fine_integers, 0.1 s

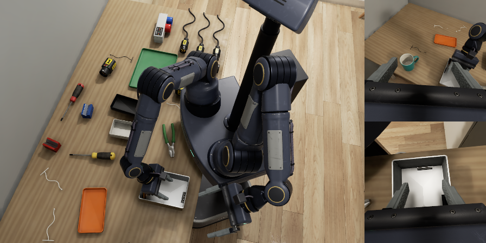R 317 162 89, -49 29 -82, 52 86 0, 66. L 248 349 359, 80 -11 -58, -14 -99 -1, 110. Base. Camera 415 501 1290, -18 -44 -88, -95 32 4
31710,16183,8894,-6819,-24533,-2121,6606,24849,34903,35899,27402,-1987,14045,11000,0,0,0

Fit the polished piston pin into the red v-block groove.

30188,17035,6844,-6890,-24790,-2045,6606,24850,34912,35893,27402,-1994,14063,11000,7,2,2
